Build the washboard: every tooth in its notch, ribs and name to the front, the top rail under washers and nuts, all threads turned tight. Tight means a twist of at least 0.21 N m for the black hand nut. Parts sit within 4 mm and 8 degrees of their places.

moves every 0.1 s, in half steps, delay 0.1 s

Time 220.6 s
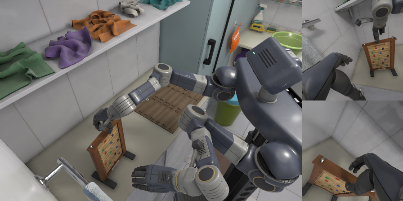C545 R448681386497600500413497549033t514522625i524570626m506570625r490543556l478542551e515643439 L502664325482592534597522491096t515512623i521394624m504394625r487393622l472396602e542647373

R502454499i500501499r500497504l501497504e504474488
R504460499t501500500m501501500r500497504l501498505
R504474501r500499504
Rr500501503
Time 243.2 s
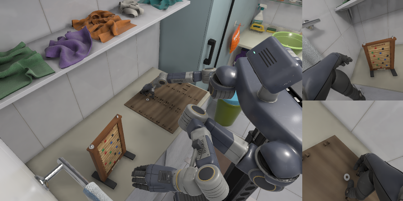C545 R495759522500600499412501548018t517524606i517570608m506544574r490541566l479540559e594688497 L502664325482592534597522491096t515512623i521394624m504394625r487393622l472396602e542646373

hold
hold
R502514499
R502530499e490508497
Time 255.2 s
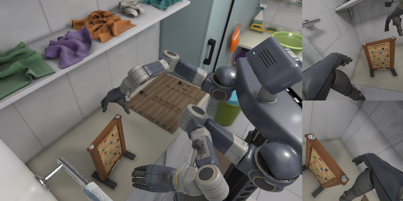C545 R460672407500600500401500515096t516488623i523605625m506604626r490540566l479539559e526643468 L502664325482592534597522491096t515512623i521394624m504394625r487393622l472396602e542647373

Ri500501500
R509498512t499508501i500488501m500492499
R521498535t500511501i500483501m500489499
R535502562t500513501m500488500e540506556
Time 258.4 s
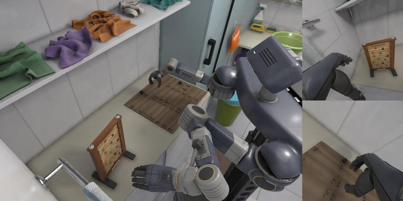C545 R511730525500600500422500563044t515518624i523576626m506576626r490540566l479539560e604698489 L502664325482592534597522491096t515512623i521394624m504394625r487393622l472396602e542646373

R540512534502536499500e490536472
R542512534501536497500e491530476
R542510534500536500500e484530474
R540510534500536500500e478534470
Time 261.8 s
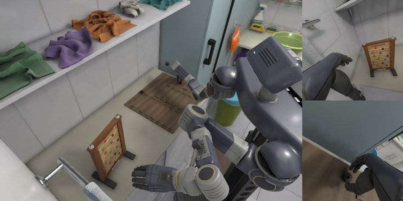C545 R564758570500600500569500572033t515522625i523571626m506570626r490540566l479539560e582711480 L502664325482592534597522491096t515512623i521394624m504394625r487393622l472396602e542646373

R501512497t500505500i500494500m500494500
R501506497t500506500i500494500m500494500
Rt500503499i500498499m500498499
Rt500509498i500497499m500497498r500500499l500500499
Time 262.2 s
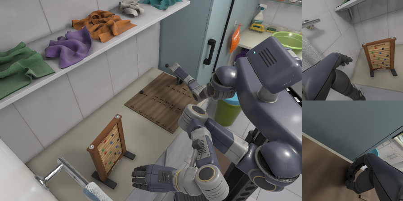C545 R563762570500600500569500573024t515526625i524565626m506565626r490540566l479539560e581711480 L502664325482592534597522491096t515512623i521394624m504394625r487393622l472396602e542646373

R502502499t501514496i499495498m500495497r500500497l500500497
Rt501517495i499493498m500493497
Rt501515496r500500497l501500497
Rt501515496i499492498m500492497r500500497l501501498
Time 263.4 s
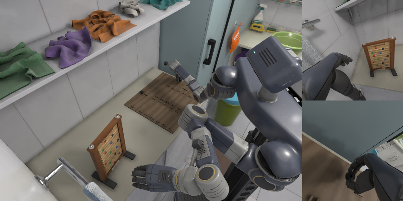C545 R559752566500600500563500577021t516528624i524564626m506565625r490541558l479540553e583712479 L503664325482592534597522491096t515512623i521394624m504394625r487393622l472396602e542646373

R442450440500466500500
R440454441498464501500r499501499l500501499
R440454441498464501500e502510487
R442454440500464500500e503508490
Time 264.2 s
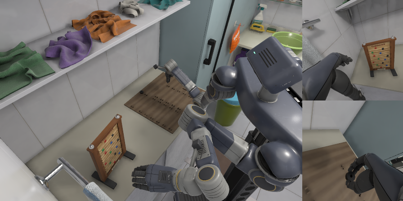C545 R534733542500600500517500599021t516528624i524564626m506565625r490542556l478542551e583719470 L503664325482592534597522491096t515512623i521394624m504394625r487393622l472396602e542647373

R440454441500464500500
R442454440498464501500
R444452440498464501500e483486517
R445452437500464500500e483484517
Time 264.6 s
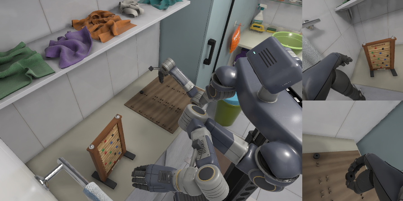C545 R519722527501600500486500599021t516528624i524564626m506565625r490542556l478542551e579718471 L502664325482592534597522491096t515512623i521394624m504394625r487393622l472396602e542647373

R452456439500468500500e480484514
R471474462498480501500e486490509
R491490486
hold
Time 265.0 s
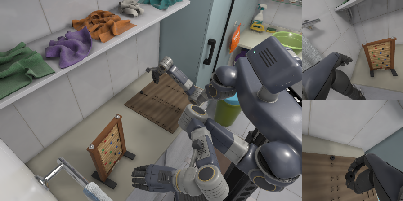C545 R511715517501600500467500595021t516528624i524564626m506565625r490542556l478542551e576715474 L502664325482592534597523491096t515512623i521394624m504394625r487393622l472396602e542646373

R504498501501500502500
hold
hold
R480480469500484500500
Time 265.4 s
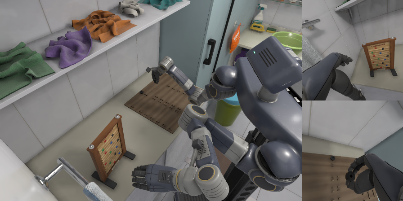C545 R511715517500600500467500594021t516528624i524564626m506565625r490542556l478542551e576715474 L503664325482592534597522491096t515512623i521394624m504394625r487393622l472396602e542646373

R458460439500470500500
R452452428500464500500
R454454427500464500500
R458454426500464500500
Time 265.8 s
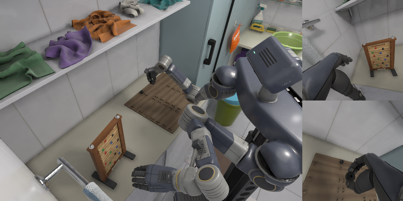C545 R502707505500600500447500585021t516528624i524564626m506565625r490542556l478542551e571712476 L502664325482592534597522491096t515512623i521394624m504394625r487393622l472396602e542646373

R462454425498464501500
R464454424498464501500e462472512
R465456421500464500500e459470511
R469456420500464500500e455470504
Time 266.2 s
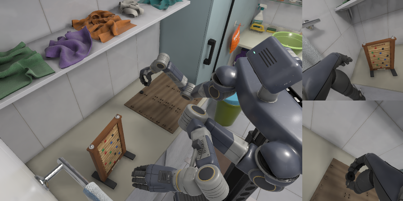C545 R493697488500600500426500567021t516528624i524564626m506565625r490542556l478542551e562706478 L502664325482592534597522491096t515512623i521394624m504394625r487393622l472396602e542646373

R470456419498464501500e453470500
R472456419498464501500
R472456417500464500500e456460503
R472456417501464502500e468444518
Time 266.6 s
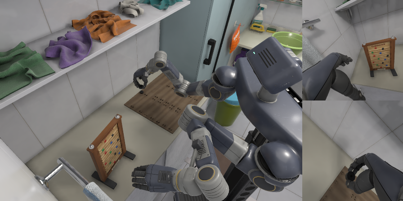C545 R486688470501600500410501544021t516528624i524564626m506565625r490542556l478542551e552700479 L502664325482592534597522491096t515512623i521394624m504394625r487393622l472396602e542647373

R472456419498464501500e474430527
R475456420498466501500e475426526
R474456418498466501500e476422522
R472456419498464501500e476416517
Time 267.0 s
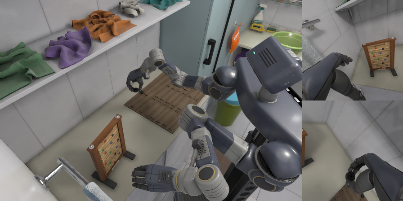C545 R479679453500600501402500519021t516528624i524564626m506565625r490542556l478542551e545685483 L502664325482592534597523491096t515512623i521394624m504394625r487393622l472396602e542646373

R472458417498464501500e472426504
R470462417498464501500e458448479
R467464416498466501500e450466461
R466470412499474503500e449470455
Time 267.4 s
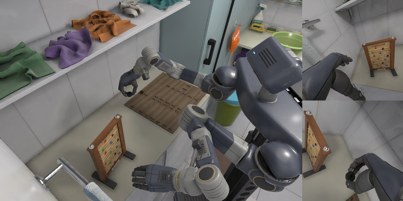C545 R472670435501600500400501491021t516528624i524564626m506565625r490542556l478542551e538670483 L503664325482592534597522491096t515512623i521394624m504394625r487393622l472396602e542647373

R463476409501482502500
R457484407
R454490404
R454494404
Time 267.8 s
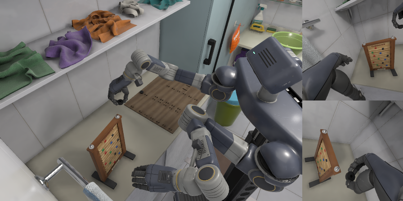C545 R463666415501600500402501480021t516528624i524564626m506565625r490542556l478542551e526663471 L502664325482592534597522491096t515512623i521394624m504394625r487393622l472396602e542647373

R452496405t502515496m500492498r500501500e462474426 Le499500498
R452498405e465474421
R453498406499500503500
R453500406
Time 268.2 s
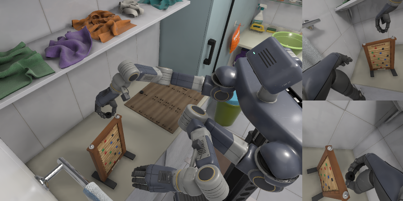C545 R453665396501600500402501480021t516528625i524564626m506565626r490543556l478542551e517656454 L502664325482592534597522491096t515512623i521394624m504394625r487393622l472396602e542646373

R453500406
R454502408
R457506418
R470520441
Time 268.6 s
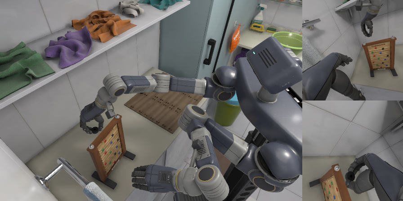C545 R441666373501600500402501480021t517528625i524564626m506564626r490543556l478542551e513651433 L502664325482592534597523491096t515512623i521394624m504394625r487393622l472396602e542646373

R484528468
R494522489
Rt500511497i498494498m500495498
hold
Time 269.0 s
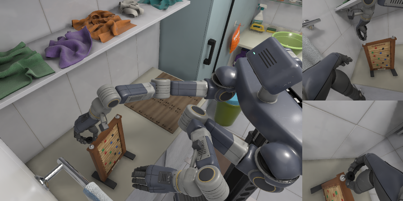C545 R437671366500600500402500480021t517528625i524564626m506564626r490543556l478542551e513651424 L502664325482592534597522491096t515512623i521394624m504394625r487393622l472396602e542646373

hold
hold
hold
R502508493
R500518489
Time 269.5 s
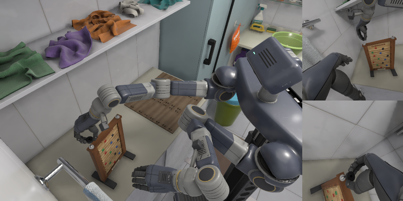C545 R437670367500600500402500480022t516527625i523564625m506564626r490543556l478542551e513651424 L502664325482592534597523491096t515512623i521394624m504394625r487393622l472396602e542646373

R501518491
R503514497
R504510499
R504506501
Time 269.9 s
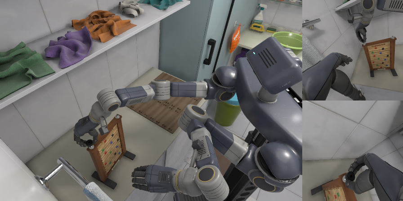C545 R437674365500600500402500480022t516527625i523564625m506564626r490543556l478542551e513653423 L502664325482592534597522491096t515512623i521394624m504394625r487393622l472396602e542646373

R504504501
R503504501
R503506501
R503508501
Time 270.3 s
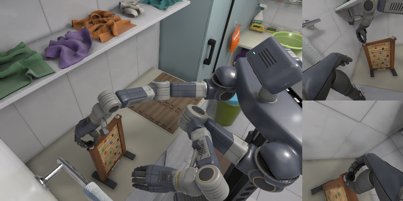C545 R437676365500600500402500480022t516527625i523564625m506564626r490543556l478542551e513654423 L502664325482592534597523491096t515512623i521394624m504394625r487393622l472396602e542646373

R502508499
R502506499
Rt499513497i500495499
Rt499514497i500494499m500494498
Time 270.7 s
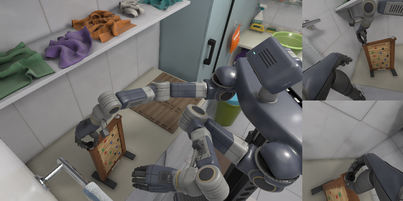C545 R437677365500600500402500480022t516527625i523563625m506564625r490543556l478542551e513655424 L503664325482592534597523491096t515512623i521394624m504394625r487393622l472396602e542646373

Rt500516496i499493498
hold
Rt500512497i499495498m500495498
Rt500504499i500499499m500498499
R503500501t500499500i500501500m500501500
Rt500498500i500502500m500502500
Rt500497500i500503500m500504500
Rt500496500i500504500m500505500
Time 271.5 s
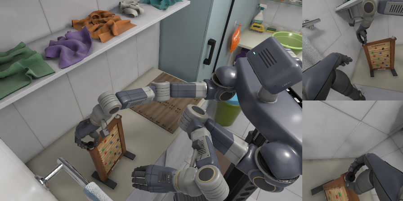C545 R437677365500600500402500480025t516525625i524564625m507565625r490543556l478542551e513655424 L502664325482592534597522491096t515512623i521394624m504394625r487393622l472396602e542646373

Rt500491500i500511500m500510500r500498503l501498502
Rt499494500r500497504l500499503
Rr500498506l501498506
hold
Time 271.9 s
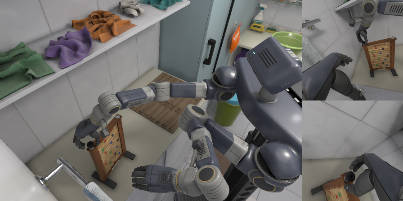C545 R437678365500600500402500480043t515517625i524575625m507575625r490540559l478540553e513655424 L502664325482592534597522491096t515512623i521394624m504394625r487393622l472396602e542646373

Rl500500502
Rr500500502l500500502
Rr500500502
Rr500500502
Rr500500502l500500501
Rl500500501
R504492501
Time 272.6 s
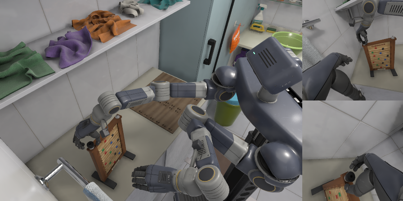C545 R437677365500600500402500480044t515517625i524576625m507576625r490540565l478539558e513655424 L502664325482592534597523491096t515512623i521394624m504394625r487393622l472396602e542646373

R505474502
R507458508
R518462525500504500500
R528476547500510500500
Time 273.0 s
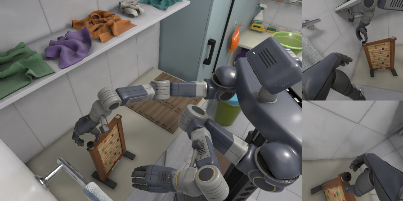C545 R437673366500600500402500480044t515517625i524576625m507576625r490540566l478539559e513653424 L502664325482592534597522491096t515512623i521394624m504394625r487393622l472396602e542646373

R539490573500516500500e501514572
R549498588500520500500e503516584
R553500593499522498500e509518584
R555498593499522498500
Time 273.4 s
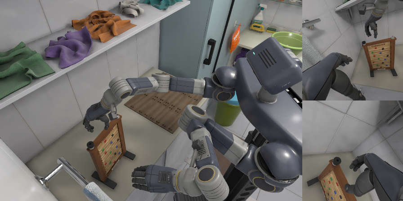C545 R445670380499600500400499491044t515517625i524576625m507576625r490540566l478539559e513655439 L502664325482592534597522491096t515512623i521394624m504394625r487393622l472396602e542647373

R555500593501522497500
R553500591501522497500
R553498591502522499500
R553500593500522500500e531508567
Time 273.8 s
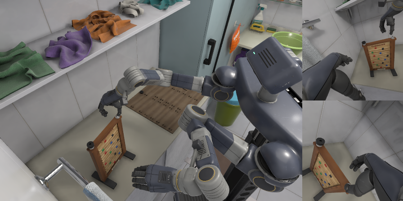C545 R458670403500600500401500510044t515517625i524576625m507576625r490540566l478539559e518660456 L502664325482592534597522491096t515512623i521394624m504394625r487393622l472396602e542646373

R550504595499522498500e541490579
R546510596501522497500e552474585
R539520594502522499500e563470584
R530532593500522500500e562496571
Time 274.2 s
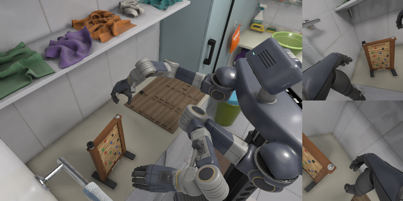C545 R468672424500600500404500527044t515517625i524576625m507576625r490540566l478539559e528659473 L502664325482592534597522491096t515512623i521394624m504394625r487393622l472396602e542647373

R522544590499522498500e557520556
R515552588499522498500
R513554587500522500500
R513554587502522499500
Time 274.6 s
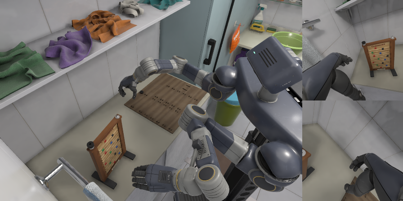C545 R472682445500600499410500543044t515517625i524576625m507576625r490540566l478539559e541662487 L502664325482592534597523491096t515512623i521394624m504394625r487393622l472396602e542646373

R515552586502522499500e551534528
R515552586500522500500e551534524
R513554587500522500500e552534521
R513556587502522499500e549532516
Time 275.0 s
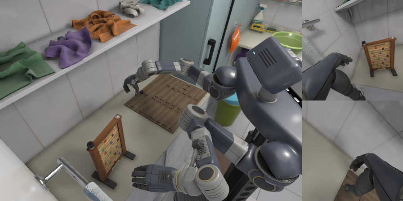C545 R474694465500600499418501557044t515517625i524576625m507576625r490540566l478539559e553671494 L503664325482592534597522491096t515512623i521394624m504394625r487393622l472396602e542647373

R513556587503522501500e545530511
R513554587501522502500e543534506
R514554584500522500500e536542500
R514556584500522500500e531538497
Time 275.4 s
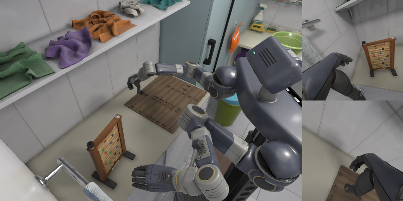C545 R476707484500600499429501570044t515517625i524576625m507576625r490540566l478539559e564678497 L502663325482592534597522491096t515512623i521394624m504394625r487393622l472396602e542646373

R514556584502522499500e529528498
R514556584503522501500e525522497
R512558585501522502500e518522496
R512558585500522500500e511520494
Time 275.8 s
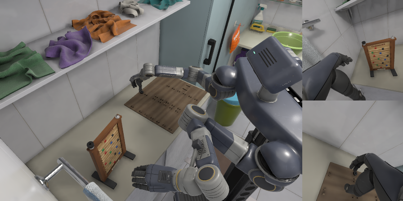C545 R479720504500600500442500581044t515517625i524576625m507576625r490540566l478539559e570685496 L502664325482592534597523491096t515512623i521394624m504394625r487393622l472396602e542646373

R513556583502522499500e506516493
R514556584503522501500e502514493
R512558585501522502500e495512493
R513558583501522502500e487508494
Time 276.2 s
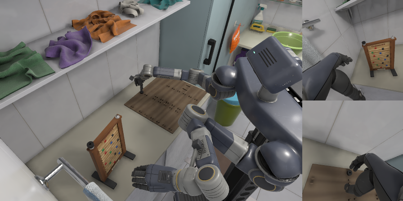C545 R481733523501600500456501590044t515517625i524576625m507576625r490540566l478539559e572689495 L502664325482592534597523491096t515512623i521394624m504394625r487393622l472396602e542646373

R512560579503522501500
R510562569502520499500
R506560545500512500500
R503552520501504502500
